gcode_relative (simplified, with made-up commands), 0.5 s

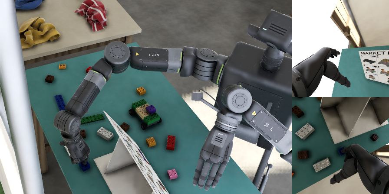R 420 -563 60, -11 -51 -85, -2 86 -51, 71, tips 15 -12 123, 16 104 124, 6 44 75, -10 40 66, -21 39 59. L 500 -60 397, 0 0 -100, -100 0 0, 96, tips 15 12 123, 21 -106 124, 4 -106 125, -13 -107 122, -28 -104 102. Base. Camera 1248 29 1341, -67 -26 -69, -43 90 8

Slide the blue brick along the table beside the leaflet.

T1 G91 G1 X-8.7 Y-9.3 Z-0.4 A0.0 B0.0 C0.0 S72.3
T1 M100 (index) 0.4 1.2 -0.1
T2 G91 G1 X-0.1 Y0.0 Z0.0
